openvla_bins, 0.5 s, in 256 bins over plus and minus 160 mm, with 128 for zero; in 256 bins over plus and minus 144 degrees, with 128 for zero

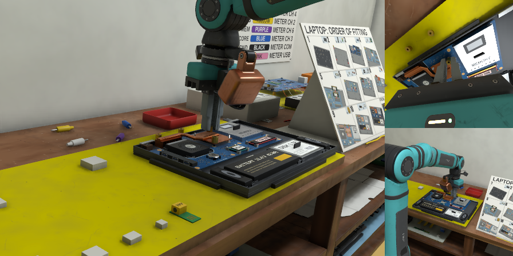R 36 -9 914, -10 96 26, 83 -7 56, 11. Camera 1086, 10 -96 -27

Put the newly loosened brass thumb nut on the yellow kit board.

128 127 128 127 136 130 61
